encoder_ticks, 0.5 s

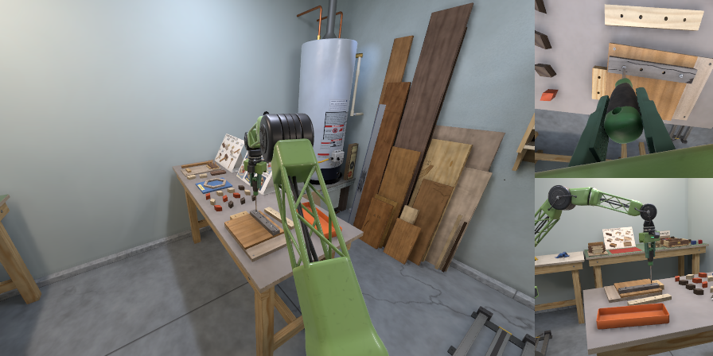R joints -3 44 65 0 71 48, 1023 52 208, 0 0 -100, -70 -71 0, 32. Torso joints 552. Base. Camera 31 178 670, 91 -17 -38, -19 -98 0
2013,2551,2784,2048,2858,2591,32,552,0,0,2048

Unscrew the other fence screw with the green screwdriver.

2013,2550,2783,2048,2859,3106,23,552,0,0,2048
